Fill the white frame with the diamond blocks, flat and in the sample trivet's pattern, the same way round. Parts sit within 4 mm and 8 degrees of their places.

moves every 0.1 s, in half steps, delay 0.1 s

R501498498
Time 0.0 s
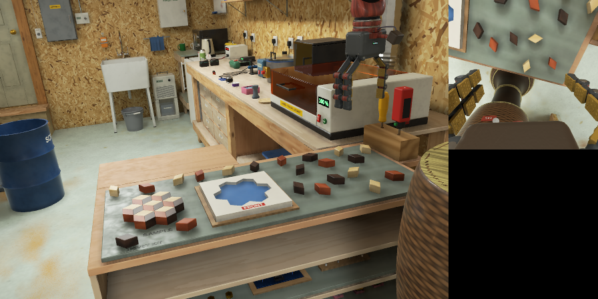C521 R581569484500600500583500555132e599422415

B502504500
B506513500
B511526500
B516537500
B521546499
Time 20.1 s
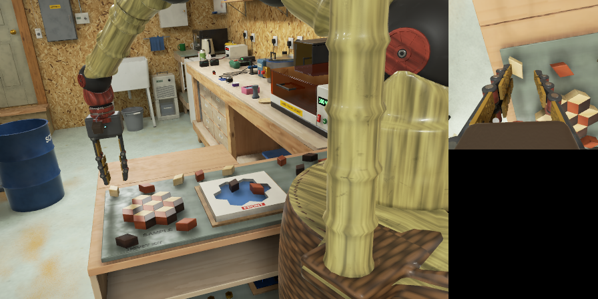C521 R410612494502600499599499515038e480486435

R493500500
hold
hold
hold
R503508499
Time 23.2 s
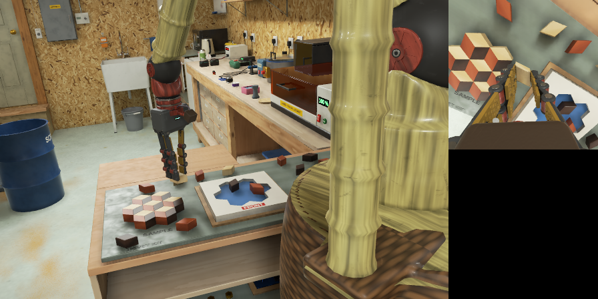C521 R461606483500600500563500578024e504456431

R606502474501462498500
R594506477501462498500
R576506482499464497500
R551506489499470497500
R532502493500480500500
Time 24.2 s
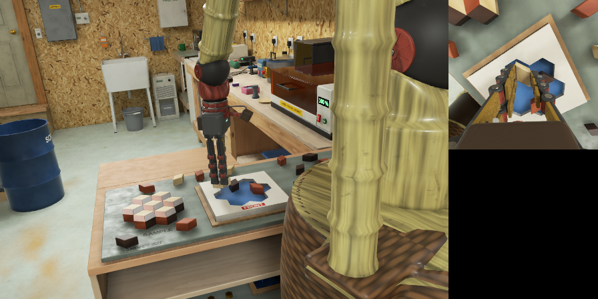C521 R488608477500600500525500597024e518449430

R504516498
R501522498
R501520498
R501516498
R503510499
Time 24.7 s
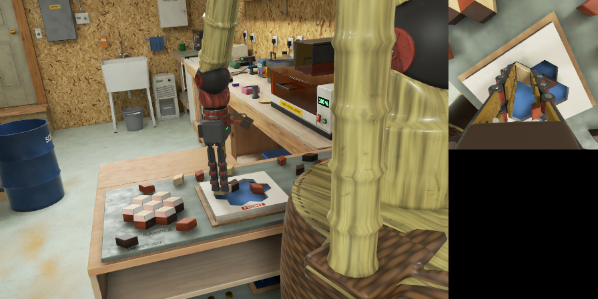C521 R488614477500600500525500597024e517452432

R503506499500500500510
R502500501500500500505
hold
hold
hold
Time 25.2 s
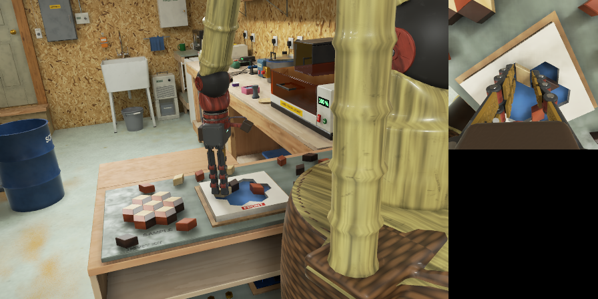C521 R488615477500600500525500597032e516454433

hold
hold
hold
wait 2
R501482498
R504466498
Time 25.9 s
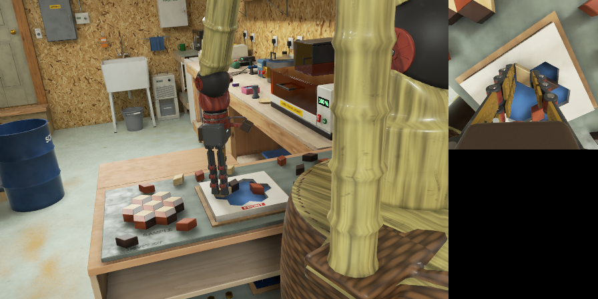C521 R488615477500600500525500597030e516454433

R512466504500498500500
R528476509500496500508
R546484518500496500500
R564488527500496500500
R583492535500496500500
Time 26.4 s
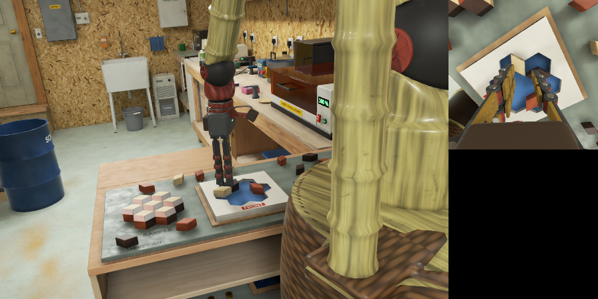C521 R493609479500600500523500597030e521449432

R596494540500496500500
R602496542500496500500
R601496544501494498500
R600496542501494498500
R600496542501496498500
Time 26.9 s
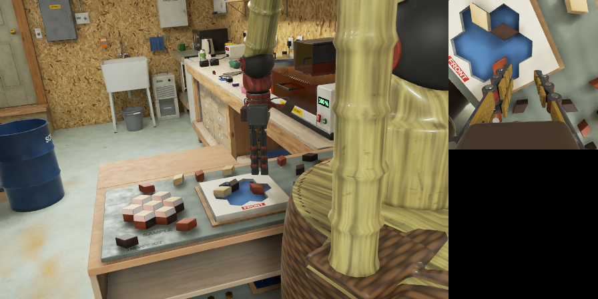C521 R518608490499600500519500598038e536449438

R600498542501496498500
R600498542501496498500
R598496541499494497500
R598496541
R598496541502496497500
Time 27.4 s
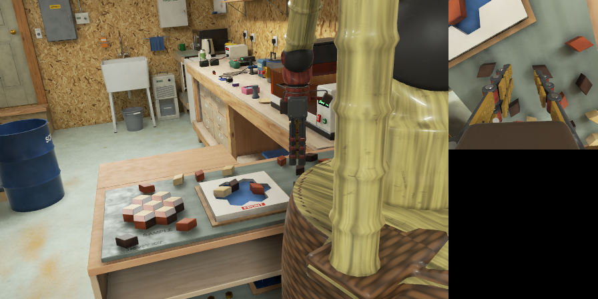C521 R545608503499600499514501599038e551451444

R598496541502494497500
R598496541501494498500
R598496541501496498500
R598502541501496498500
R596506540501496498500
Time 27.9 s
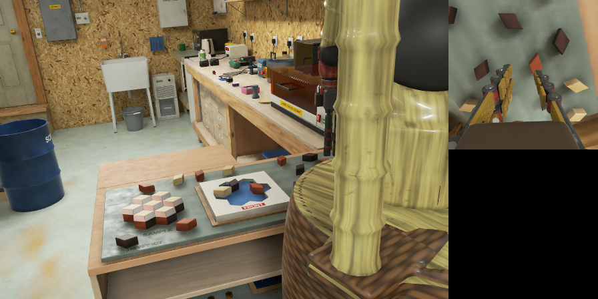C521 R569608514499600499510501600038e567456449

R584512534501496498500
R567514527502496497500
R543510518502496497500
R525506510501496498500
R510500502
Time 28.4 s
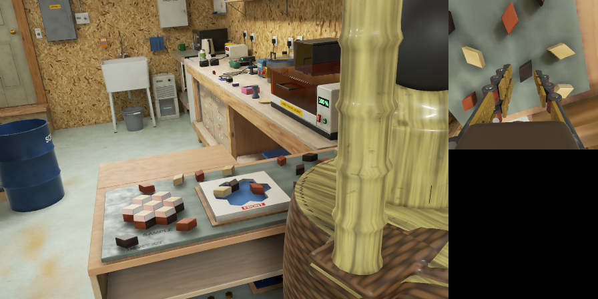C521 R593612524499600499505501600038e578465454

hold
hold
hold
hold
hold
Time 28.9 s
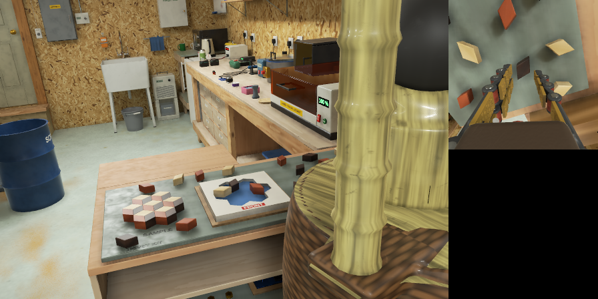C521 R594613525500600500505500600038e579465455

hold
R497496498
hold
R498496496
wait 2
R497506498500498500500
R494518498500496500500
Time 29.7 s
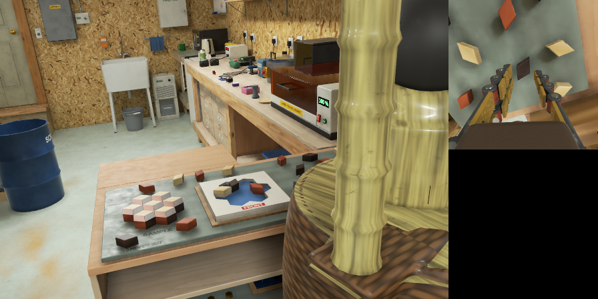C521 R594613525500600500505500600038e578465455

R494522498
R498520499503500499479
R499512497
R501504496500500500500
hold
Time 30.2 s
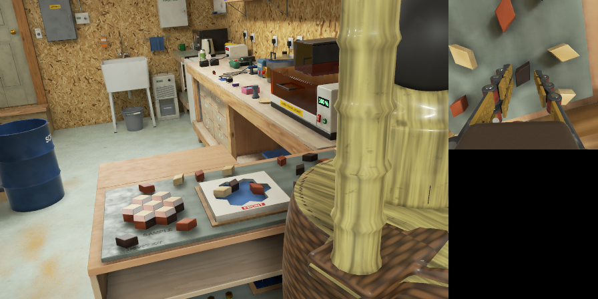C521 R593618525500600500503500600038e578469457

hold
hold
hold
hold
hold
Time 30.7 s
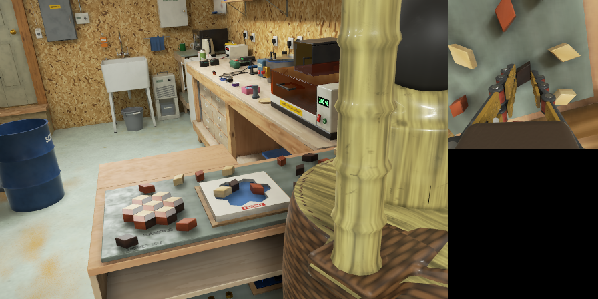C521 R593619525500600500503500600024e578469457

R499478497
R498460496
R490450490500508500500
R479452481500518500500
R463460472500526500500
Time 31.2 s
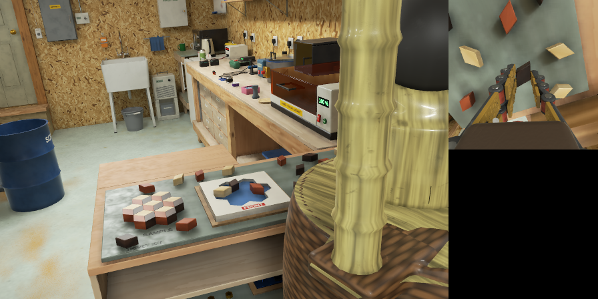C521 R592611524500600500507500600024e577465454

R447470461499530502500
R433482449499532502500
R423490442500532500500
R419496439500532500500
R417496440499532502500
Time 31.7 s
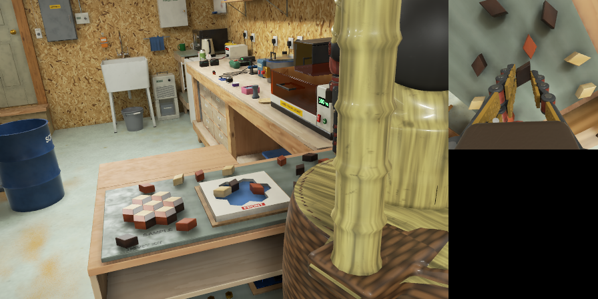C521 R575606512501600501536499593024e569454447

R419498439499532502500
R419498439499532502500
R419496439499532502500
R419496439499532502500
R419498439499534502500
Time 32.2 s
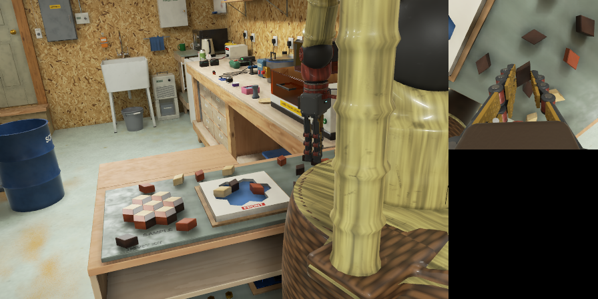C521 R553606495501600500563499578024e556448440

R419498439501534503500
R419498439501532503500
R419498439499532502500
R417498440499532502500
R420502440498532503500
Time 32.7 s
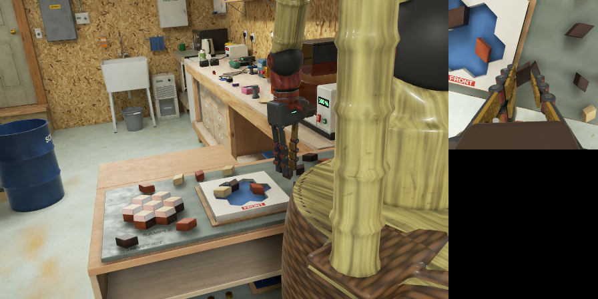C521 R530606479501600501584499554024e543443432

R429504448499532502500
R442506457499532502500
R462506471501526503500
R478504482501518503500
R491500492499510502500
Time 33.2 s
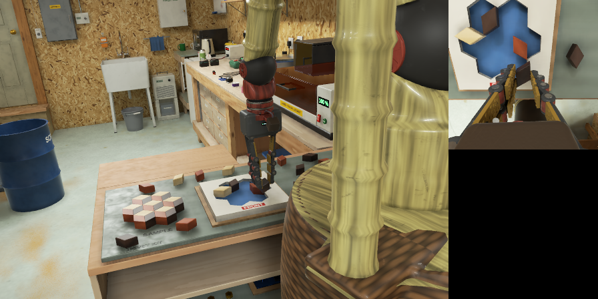C521 R515608467501600501596499530024e533443427

hold
hold
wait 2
R503496499
R504496501
hold
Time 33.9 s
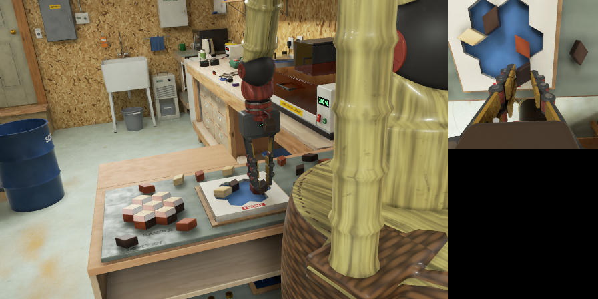C521 R514608467500600500596500527024e532443427

R503498499
hold
hold
R501502498
R499508497
R499516497
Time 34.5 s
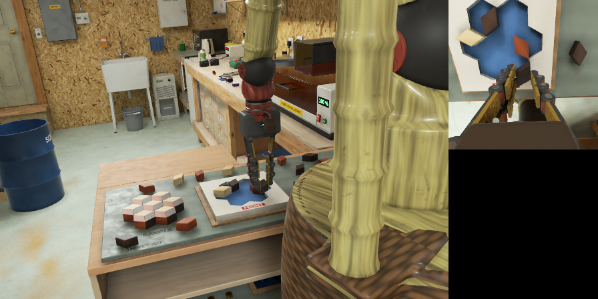C521 R515608467500600500596500527024e532444427

R501520498
R503520499
R503516499
R504512498
R502506497502500501510
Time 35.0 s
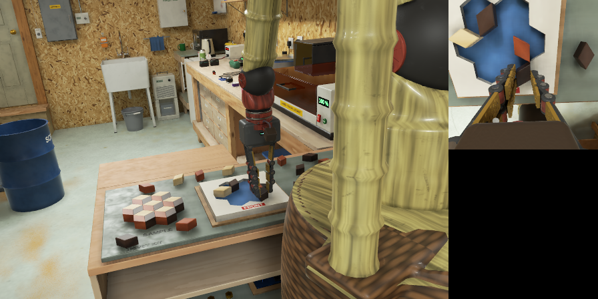C521 R514614467501600500596500527024e530448430

R501500498502500501505
hold
hold
R501498498
hold
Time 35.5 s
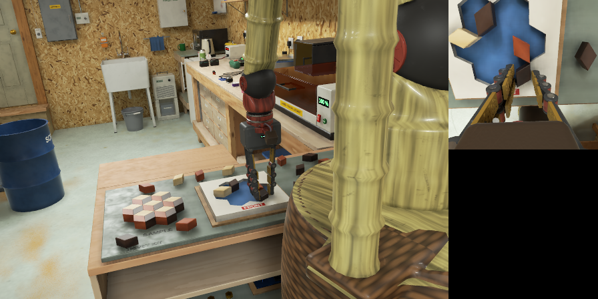C521 R514615467500600500596500527030e530448431

hold
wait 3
R501480498
R503466499500502500500
R510466502500506500500
R521474508499512502508
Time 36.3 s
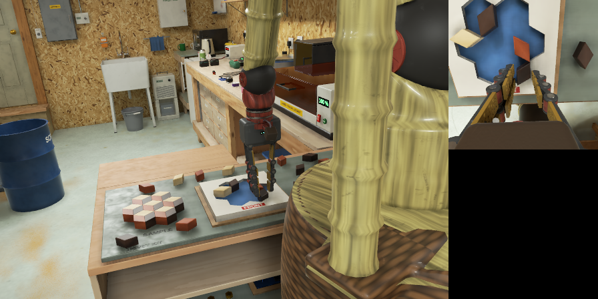C521 R515612467500600501596500526030e531446429

R538482519499518502500
R554490528498520499500
R571498535498522499500
R580506539500522500500
R574512534501522498500
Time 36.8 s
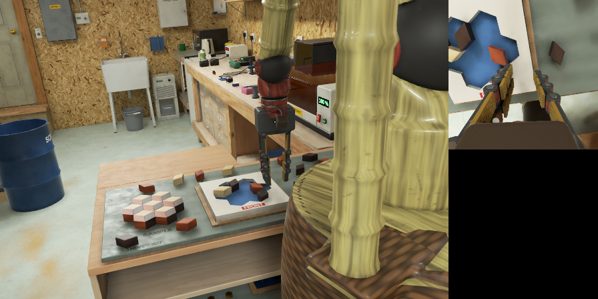C521 R526608473500600499599500510037e539444431

R559514527501522498500
R541512519501518498500
R523508509501512498500
R509502501501506498500
hold
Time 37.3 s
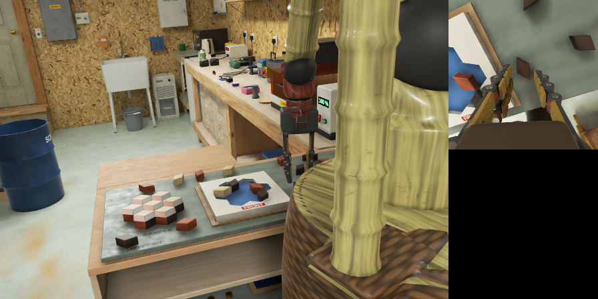C521 R540612480499600499600501493038e548448436

hold
hold
hold
hold
R498496496
hold
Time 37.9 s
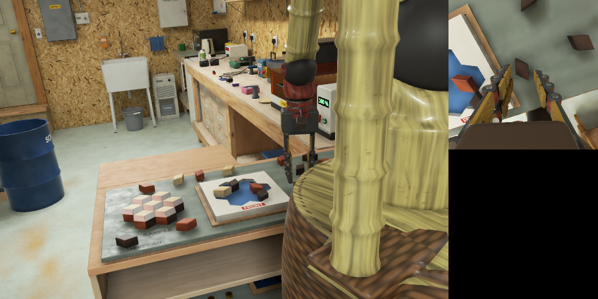C521 R540612480500600500600500492038e548448436

hold
hold
R500506500
R498516499500502500500
R498522499
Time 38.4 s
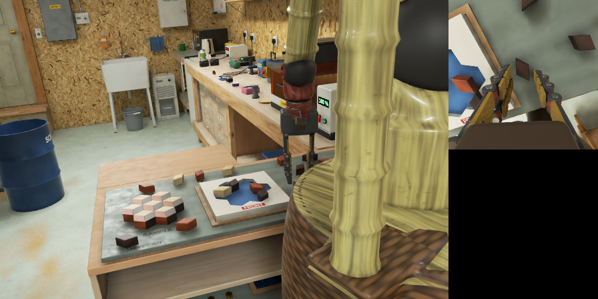C521 R540614480500600500600500492038e547448437

R499520497500500500479
R501512496
R501504496
hold
hold
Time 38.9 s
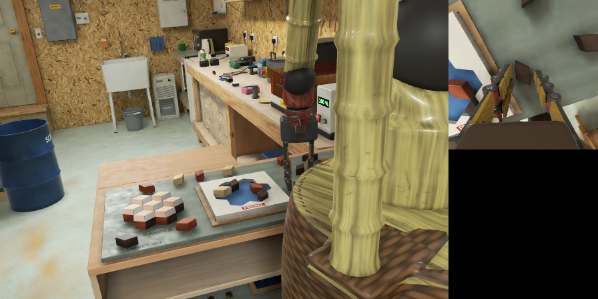C521 R540618480500600499600500491034e547452440

hold
R500498500
hold
hold
R499498497502500501490
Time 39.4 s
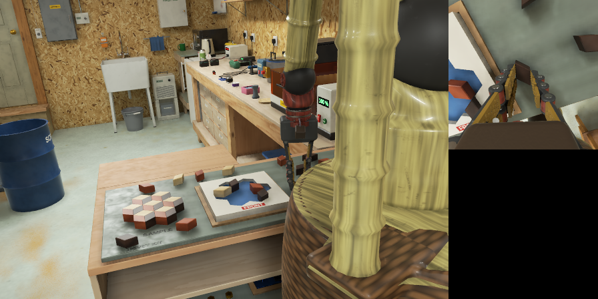C521 R540618480500600499600500491024e547452440

hold
hold
R499480497
R499462497500502500500
R491452496500510500500
